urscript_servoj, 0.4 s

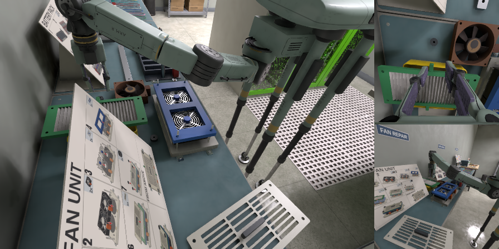R joints -31 108 79 60 79 108 52, 839 -5 111, -1 0 -100, -99 -11 1, 40. Torso joints 567. Base. Camera 769 623 513, -29 -65 -70, -94 31 9
servoj([-0.5475, 1.8800, 1.3854, 1.0508, 1.3749, 1.8905, 0.9012])
rq_move(171)
set_torso([0.567])
set_base([0.000, 0.000, 0.0000])

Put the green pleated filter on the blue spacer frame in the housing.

servoj([-0.5246, 1.8533, 1.4041, 1.0355, 1.4067, 1.8538, 1.0039])
